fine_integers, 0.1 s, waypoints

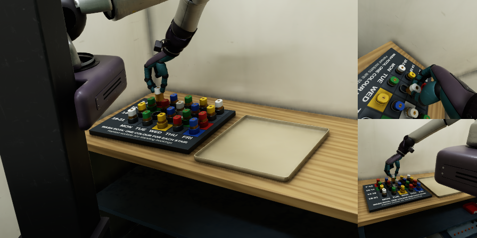R 576 -47 126, 0 0 -100, 38 92 0, 15, tips 15 32 124, 24 62 126, 6 62 125, -10 43 56, -22 42 51. Camera -842 -457 629, 90 22 -39, 20 -98 -9
57551,-4703,12601,6148,30805,-16,1529,1509,3182,12409,2403,6187,12550,591,6235,12515,-1020,4262,5582,-2180,4171,5086

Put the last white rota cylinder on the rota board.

57695,-2821,11225,5624,30922,-9,31,1610,4096,12132,2303,5687,12351,559,5834,12339,-1024,4255,5570,-2130,4147,5134
